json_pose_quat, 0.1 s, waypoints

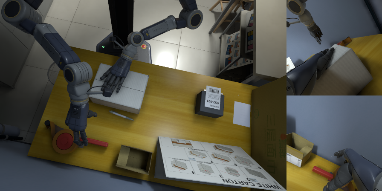R 725 -125 938, 22 11 -97, 94 -31 17, 96, tips 15 -12 123, 24 106 124, 6 106 125, -10 40 71, -22 39 62. L 482 -41 806, 39 -23 -89, -77 44 -46, 30, tips 55 -104 74, 27 -144 96, 5 -153 101, -17 -145 97, -40 -124 83. Base. Camera 810 31 1645, -29 8 -95, 5 100 7
{"right": {"position": [0.725, -0.125, 0.938], "rotation": [0.019, 0.799, 0.588, 0.122], "gripper": 0.096, "thumb": [0.015, -0.012, 0.123], "index": [0.024, 0.106, 0.124], "middle": [0.006, 0.106, 0.125], "ring": [-0.010, 0.040, 0.071], "little": [-0.022, 0.039, 0.062]}, "left": {"position": [0.482, -0.041, 0.806], "rotation": [0.115, -0.486, 0.841, -0.206], "gripper": 0.030, "thumb": [0.055, -0.104, 0.074], "index": [0.027, -0.144, 0.096], "middle": [0.005, -0.153, 0.101], "ring": [-0.017, -0.145, 0.097], "little": [-0.040, -0.124, 0.083]}, "base": [0.000, 0.000, 0.000]}

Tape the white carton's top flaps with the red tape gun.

{"right": {"position": [0.729, -0.126, 0.930], "rotation": [0.020, 0.798, 0.589, 0.122], "gripper": 0.080, "thumb": [0.015, 0.005, 0.124], "index": [0.024, 0.094, 0.125], "middle": [0.006, 0.093, 0.125], "ring": [-0.010, 0.040, 0.066], "little": [-0.021, 0.039, 0.059]}, "left": {"position": [0.481, -0.040, 0.797], "rotation": [0.115, -0.488, 0.842, -0.200], "gripper": 0.027, "thumb": [0.054, -0.104, 0.075], "index": [0.026, -0.142, 0.099], "middle": [0.004, -0.150, 0.106], "ring": [-0.018, -0.142, 0.100], "little": [-0.040, -0.123, 0.085]}}
